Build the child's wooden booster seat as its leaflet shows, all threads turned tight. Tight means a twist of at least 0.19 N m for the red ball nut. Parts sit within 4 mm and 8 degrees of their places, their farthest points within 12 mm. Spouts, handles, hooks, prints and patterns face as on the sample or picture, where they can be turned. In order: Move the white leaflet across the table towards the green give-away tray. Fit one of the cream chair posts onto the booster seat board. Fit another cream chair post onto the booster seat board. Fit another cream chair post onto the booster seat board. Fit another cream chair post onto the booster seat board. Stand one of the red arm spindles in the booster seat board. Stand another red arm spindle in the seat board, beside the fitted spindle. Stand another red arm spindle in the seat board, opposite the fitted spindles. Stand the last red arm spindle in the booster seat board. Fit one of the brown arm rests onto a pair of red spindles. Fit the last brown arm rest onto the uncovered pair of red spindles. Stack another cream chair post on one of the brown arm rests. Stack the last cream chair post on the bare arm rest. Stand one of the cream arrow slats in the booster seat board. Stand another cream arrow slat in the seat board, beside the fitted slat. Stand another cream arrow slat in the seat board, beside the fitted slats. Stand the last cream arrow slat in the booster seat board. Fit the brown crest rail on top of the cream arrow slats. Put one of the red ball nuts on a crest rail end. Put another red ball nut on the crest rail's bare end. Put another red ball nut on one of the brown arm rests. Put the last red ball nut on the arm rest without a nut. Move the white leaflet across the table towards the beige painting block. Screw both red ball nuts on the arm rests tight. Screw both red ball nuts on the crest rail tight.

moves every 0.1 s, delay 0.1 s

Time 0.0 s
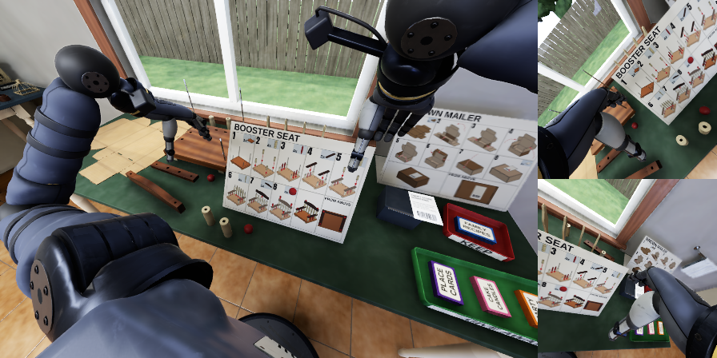C546 R543550318500600500560500580096t515488623i521606624m504606625r487607622l472604602e596515255 L448572350500600500440500420096t515512623i521394624m504394625r487393622l472396602e385578299 E536546

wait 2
R497500499500500502500
R493501498499500504500e500499499
R489502497498499507500e500497498
R484501496498499510500e500497498
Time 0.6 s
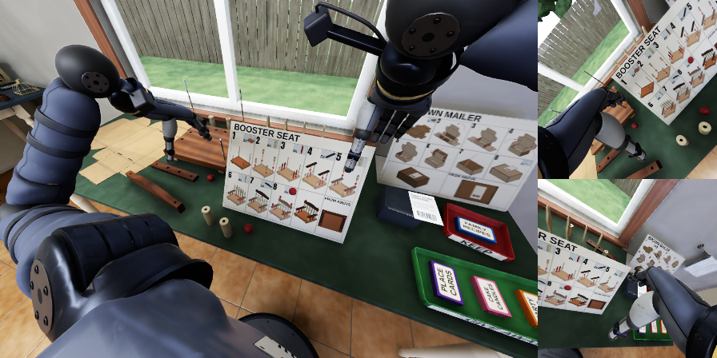C546 R540551317494600498559505580096t515488623i521606624m504606625r487607622l472604602e596515255 L448572350500600500440500420096t515512623i521394624m504394625r487393622l472396602e385578299 E536546

R479500493498500513500e500497498
R475499491497500516500e500497498
R471497490495500518500e500496497
R466495487494501521500e500496497
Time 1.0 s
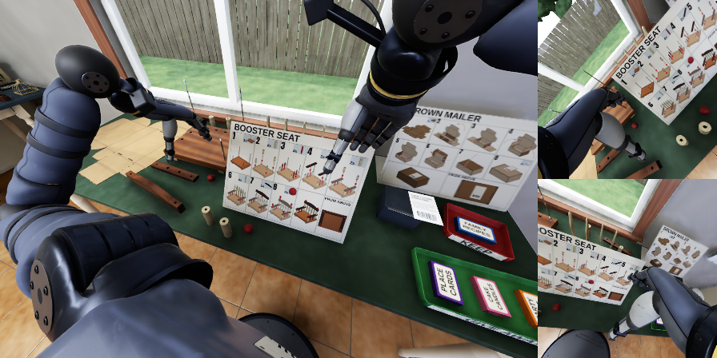C546 R530550314474597495557520580096t515488623i521606624m504606625r487607622l472604602e596514254 L448572350500600500440500420096t515512623i521394624m504394625r487393622l472396602e385578299 E536546

R462491485493502524500e500495496
R459487482491503527500e500495496
R457481480490505529500e501495495
R456474479488506530500e500494495
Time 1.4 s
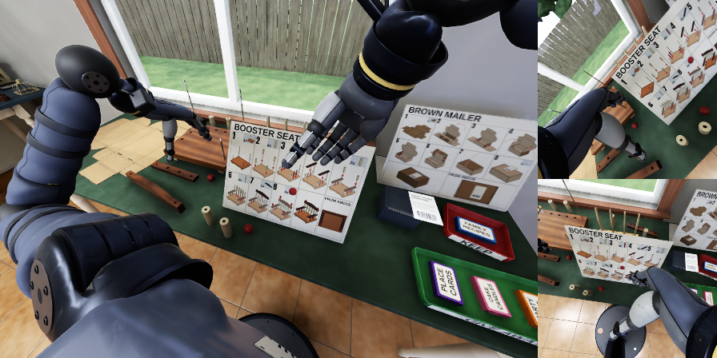C546 R511545306440579486547549574096t515488623i521606624m504606625r487607622l472604602e596511252 L448572350500600500440500420096t515512623i521394624m504394625r487393622l472396602e385578299 E536546

R456468478485507532500e499494495
R457461478482509533500e500494495
R459454479479510534500e500493495
R463448482477511535500e500493494
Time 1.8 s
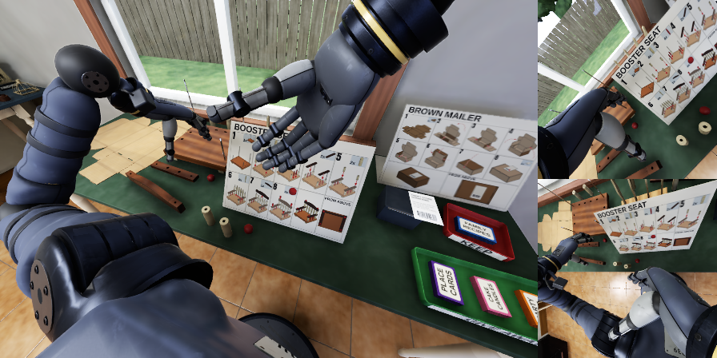C546 R488525296406531482518585549096t515488623i521606624m504606625r487607622l472604602e595508250 L448572350500600500440500420096t515512623i521394624m504394625r487393622l472396602e385578299 E536546

R469443485474512535500e500494494
R475439489472513535500e500494494
R482437495469513534500e500494494
R489438500467513534500e500494494
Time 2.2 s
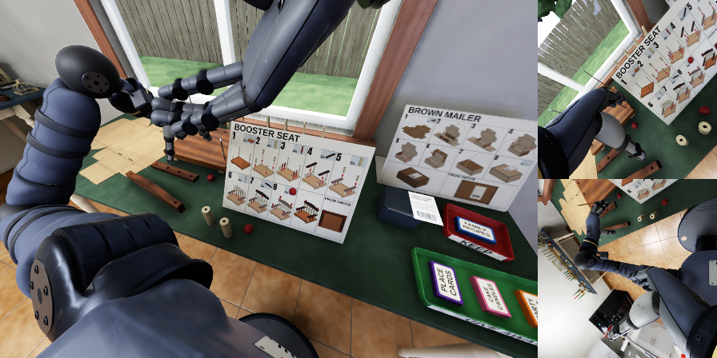C546 R476497292403475501475596510096t515488623i521606624m504606625r487607622l472604602e594504247 L448572350500600500440500420096t515512623i521394624m504394625r487393622l472396602e385578299 E536546

R495441505465513533500e500494493
R501446509464512531500e499494494
R506452514463512530500e499495494
R511459517462511529500e500495494
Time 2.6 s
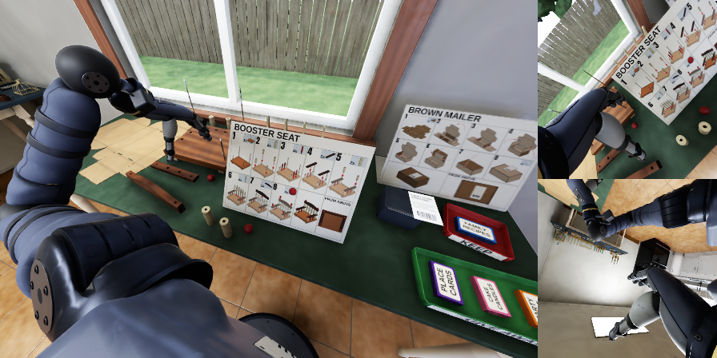C546 R476474296424446536437574476096t515488623i521606624m504606625r487607622l472604602e594501244 L448572350500600500440500420096t515512623i521394624m504394625r487393622l472396602e385578299 E536546

R514467519462510528500e500495494
R515475520463510526500
R516484519463510524500
R516491518464509523500
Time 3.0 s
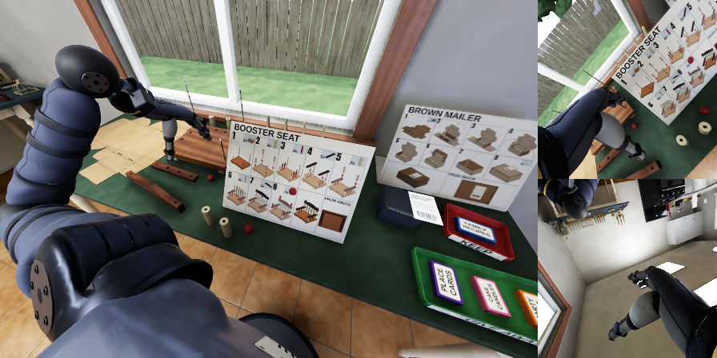C546 R483461306455454576411522460096t515488623i521606624m504606625r487607622l472604602e593499241 L448572350500600500440500420096t515512623i521394624m504394625r487393622l472396602e385578299 E536546

R515498515466508521500e499497496
R514503513468507519500
R512507510470507517500
R510509507472506515500e499496496
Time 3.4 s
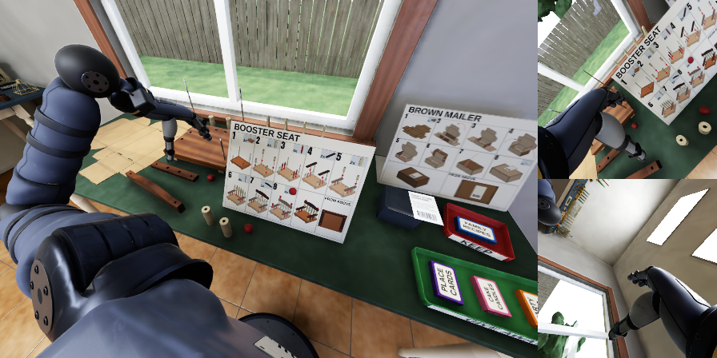C546 R491463314476494597408469475096t515488623i521606624m504606625r487607622l472604602e592496238 L448572350500600500440500420096t515512623i521394624m504394625r487393622l472396602e385578299 E536546

R508511504475506513500
R507512502477505511500
R506512501480504510500
R505511500483504508500
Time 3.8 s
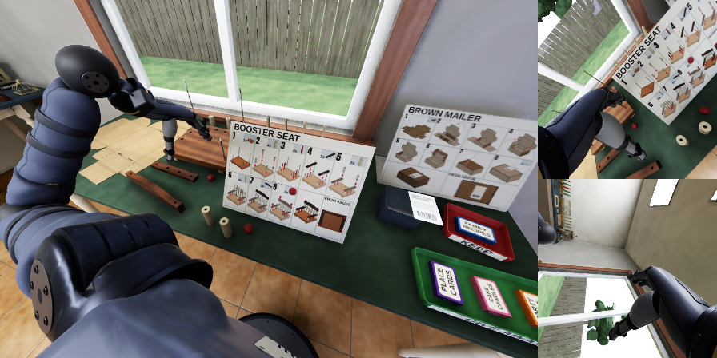C546 R495470316482524595415448497096t515488623i521606624m504606625r487607622l472604602e592494237 L448572350500600500440500420096t515512623i521394624m504394625r487393622l472396602e385578299 E536546

R503510498486504506500
R502507498489503505500
R502505498493502503500
R501503499496501502500
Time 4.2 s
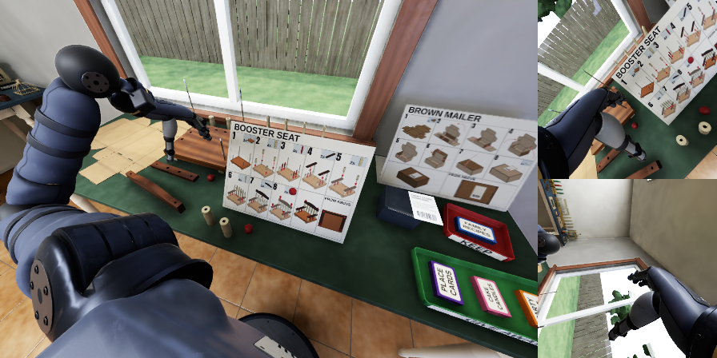C546 R496474315483539591419442510096t515488623i521606624m504606625r487607622l472604602e592494236 L448572350500600500440500420096t515512623i521394624m504394625r487393622l472396602e385578299 E536546

hold
hold
hold
B500500508
B500500522
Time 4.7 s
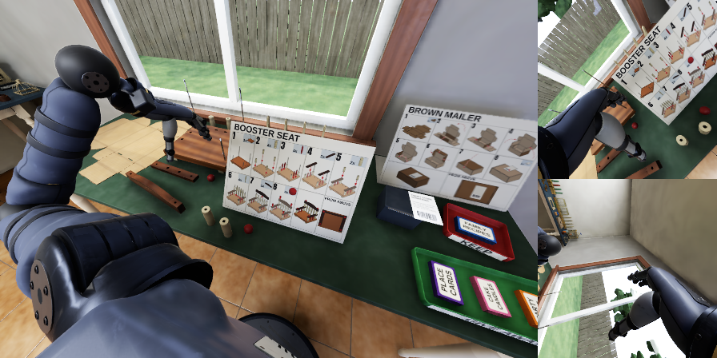C546 R496474315484540590420442512096t515488623i521606624m504606625r487607622l472604602e592494236 L448572350500600500440500420096t515512623i521394624m504394625r487393622l472396602e385578299 E536546

L499500499 B500500538
B500500552
L498500500 B500500562
R498500499 B500500567
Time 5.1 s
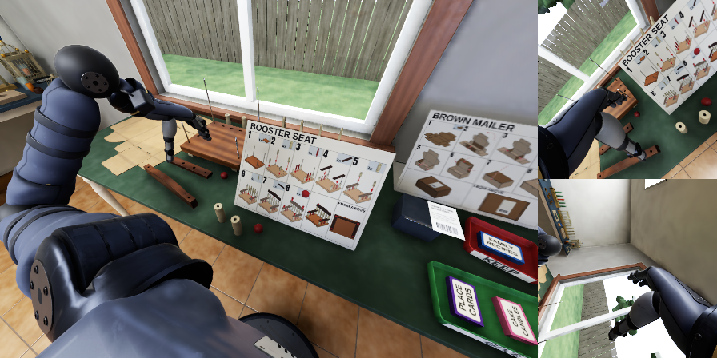C546 R496474315484540590420442512096t515488623i521606624m504606625r487607622l472604602e592494236 L448572350500600500440500420096t515512623i521394624m504394625r487393622l472396602e385579299 E536546

B500500568
L500499499 B500500565
B500500557
B500500546
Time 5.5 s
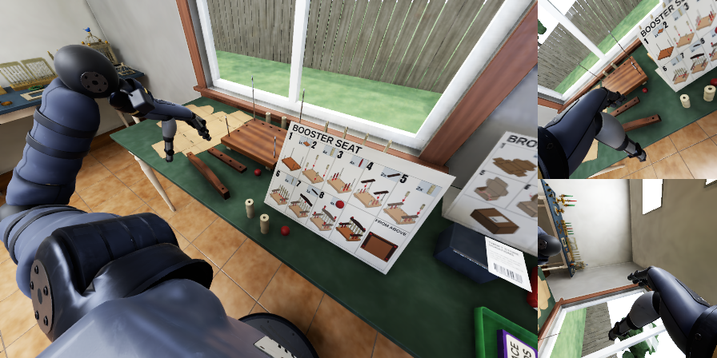C546 R496474315484540590420442512096t515488623i521606624m504606625r487607622l472604602e591494238 L448572350500600500440500420096t515512623i521394624m504394625r487393622l472396602e384579297 E536546

R502499500 L501500500 B500500533
L502500500 B500500517
L503500500
R502500499
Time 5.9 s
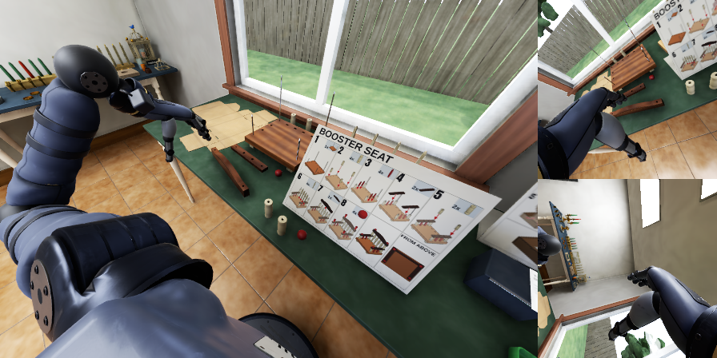C546 R496474315484540590420442512096t515488623i521606624m504606625r487607622l472604602e592494236 L448572350500600500440500420096t515512623i521394624m504394625r487393622l472396602e385579299 E536546

hold
hold
L499500500
R500500500
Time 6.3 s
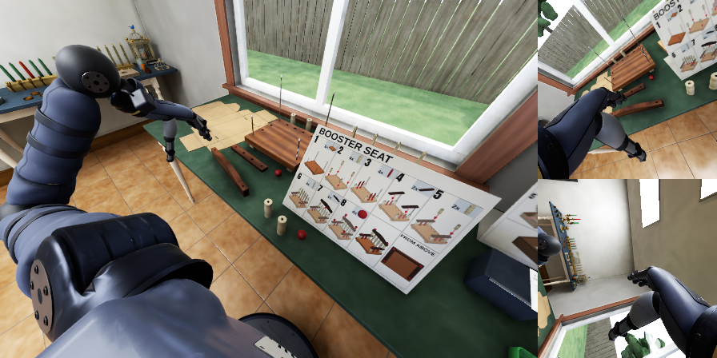C546 R496474315484540590420442512096t515488623i521606624m504606625r487607622l472604602e592494236 L448572350500600500440500420096t515512623i521394624m504394625r487393622l472396602e385578299 E536546

hold
hold
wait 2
E497490
E490467
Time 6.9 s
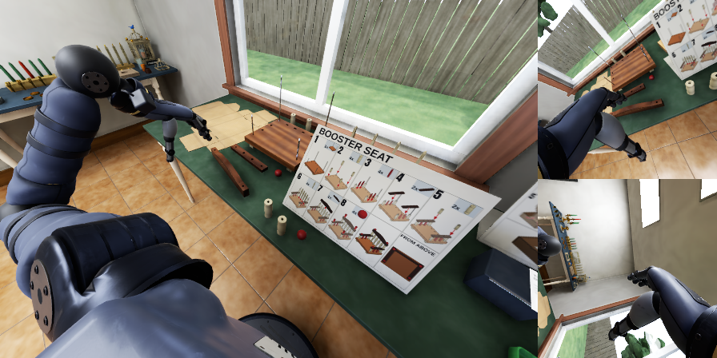C546 R496474315484540590420442512096t515488623i521606624m504606625r487607622l472604602e592494236 L448572350500600500440500420096t515512623i521394624m504394625r487393622l472396602e385578299 E536546

E483442
E479430
E482440
hold
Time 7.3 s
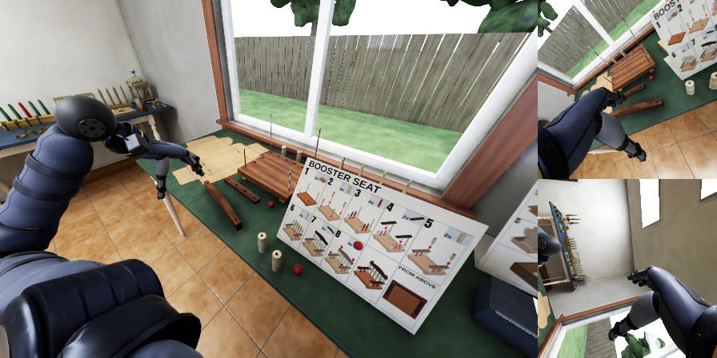C535 R491478312478540589419442507096t515488623i521606624m504606625r487607622l472604602e591498239 L441576345500600500445500417096t515512623i521394624m504394625r487393622l472396602e381583290 E533535

hold
hold
hold
hold
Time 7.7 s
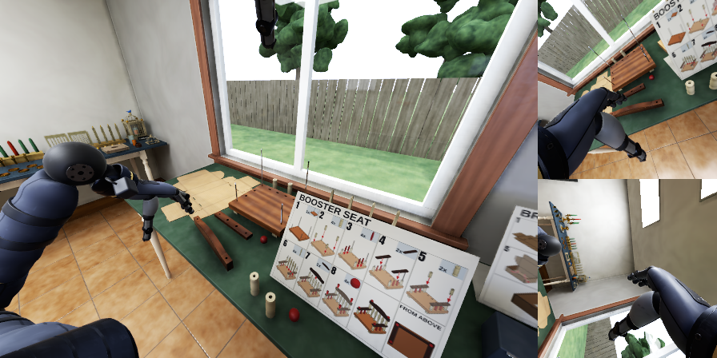C528 R488481311475540588419442504096t515488623i521606624m504606625r487607622l472604602e591501242 L437579342500600500448500415096t515512623i521394624m504394625r487393622l472396602e379585285 E531528

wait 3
Li498500500m500512501r500507501l500501501
Li496500500m500543488r500533498l502518507
Li495500500m501559464r502561474l505549500
Lm502545454r502555453l507563474
Li498500500m502521465r504532452l505544454
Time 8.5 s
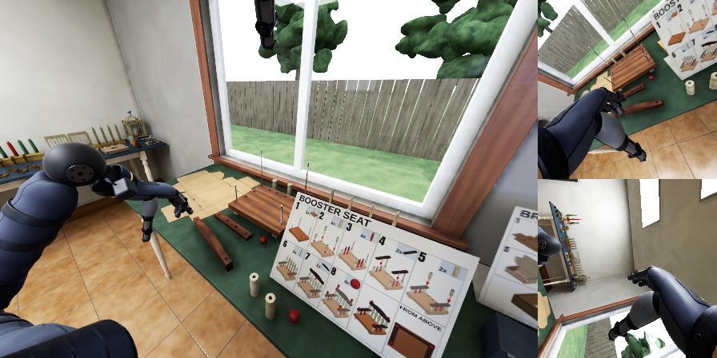C528 R488481311475540588419442504096t515488623i521606624m504606625r487607622l472604602e591501242 L437579342500600500448500415077t515512623i517395624m505446603r486443609l473431608e379585285 E531528

Lm501505485r502506471
Lm501502493r500501488l500501480
Lm500500495r500500494l501500494
Ll501500496
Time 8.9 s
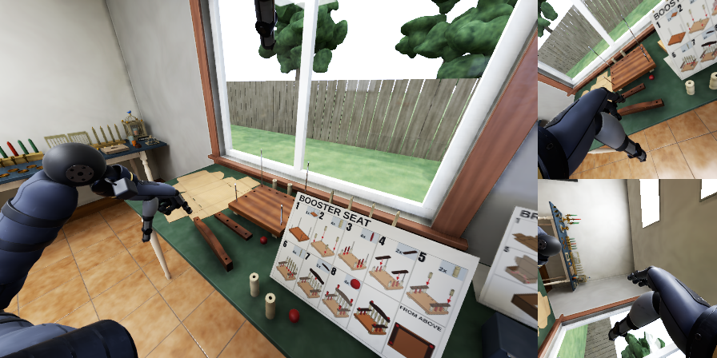C528 R488481311475540588419442504096t515488623i521606624m504606625r487607622l472604602e591501242 L437579342500600500448500415072t515512623i516395624m506457578r490459569l478461564e379585285 E531528

Ri501500500r500494501l500499501
Ri502500500m501500500r500467498l502482507
Rm502500500r502438474l505451500
Ri502500500m502500500r502444453l507437474
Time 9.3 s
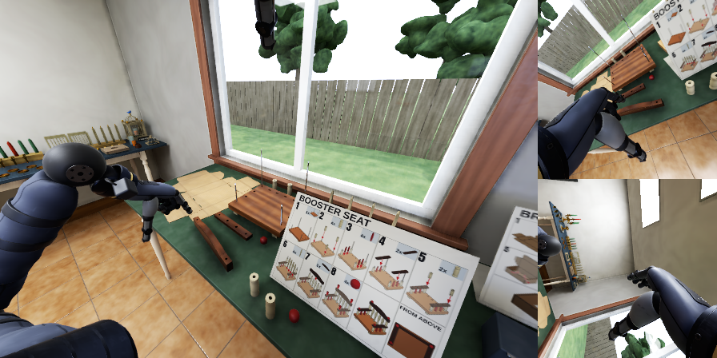C528 R488481311475540588419442504096t515488623i522605624m504606625r487596623l472600604e591501242 L437579342500600500448500415072t515512623i516395624m506456574r490460566l479461560e379585285 E531528

Rr503468451l505456454
Rl503483458
Rr500499490l500499480
Rl501500496
